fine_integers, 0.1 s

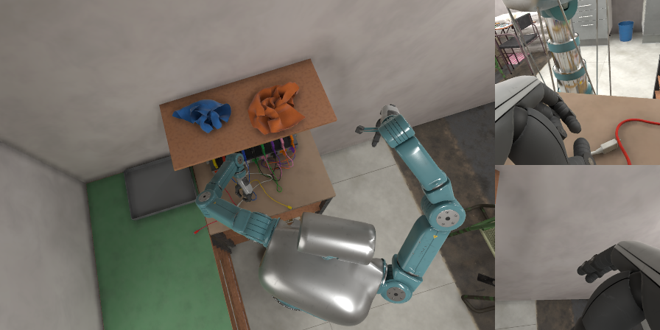R 472 -23 654, 0 0 -100, 100 0 0, 96, tips 15 -12 123, 21 106 124, 4 106 125. L 196 424 40, -48 12 -87, 24 97 -1, 2, tips 18 -35 107, 19 -60 108, 6 -44 74. Base. Camera -89 114 1653, 27 21 -94, 39 -92 -9
47223,-2265,65387,-22198,-22223,49,9600,1504,-1201,12308,2121,10563,12425,404,10632,12533,19595,42446,3986,-3219,-26027,-775,212,1787,-3454,10662,1856,-5961,10802,626,-4371,7401,0,0,0

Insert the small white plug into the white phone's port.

47244,-2282,65385,-22196,-22220,50,9600,1500,-1198,12309,2123,10560,12426,403,10630,12534,19426,42507,3761,-3187,-26036,-770,215,1790,-3441,10667,1851,-5979,10812,620,-4345,7484,13,6,-2
